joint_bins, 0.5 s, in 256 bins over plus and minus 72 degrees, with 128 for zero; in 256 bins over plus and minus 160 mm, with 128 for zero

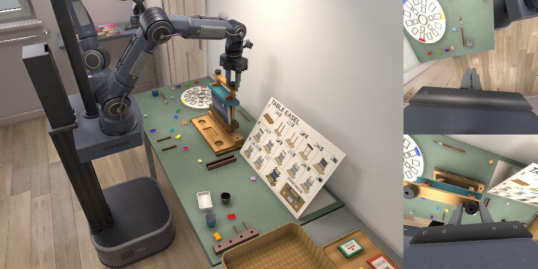R joints -1 32 -2 72 -19 76 163, 544 -277 297, 0 1 -100, 36 -93 -1, 37. L joints -23 -5 -31 109 -23 73 74, 338 333 328, 1 0 -100, -96 26 -1, 2. Torso joints 573. Base. Camera -22 -1257 911, 31 73 -62, 91 -41 -4

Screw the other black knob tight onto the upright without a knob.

139 129 146 128 119 130 50 86 128 128 128 128 128 128 128 14 129 128 128 128
